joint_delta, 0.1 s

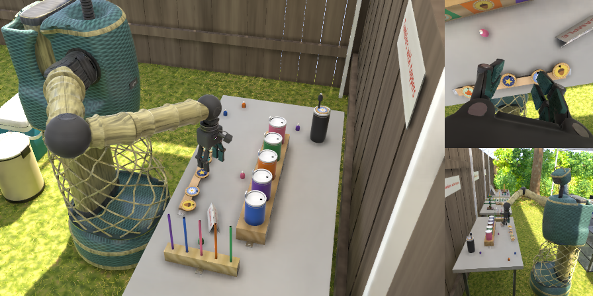R joints 112 53 63 123 95 75 -92, 619 -214 129, 1 0 -100, -39 -92 0, 65. Torso joints 561. Base. Camera 1065 -1313 1147, -27 73 -63, 94 34 -1

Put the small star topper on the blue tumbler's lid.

R470487490536463473609500 B500500500
